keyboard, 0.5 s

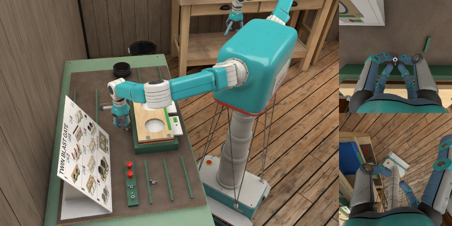R 407 922 1792, 0 100 0, 77 0 -64, 27, tips 0 -20 111, 96 0 108, 0 21 111, -95 0 110. L -204 1069 1121, 1 100 0, -82 1 57, 20, tips 0 17 123, 17 0 123, 0 -17 123, -17 0 123. Base. Camera 1135, 1 67 75, 100 -2 0

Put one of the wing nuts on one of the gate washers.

L> a1 f13 s2 q1
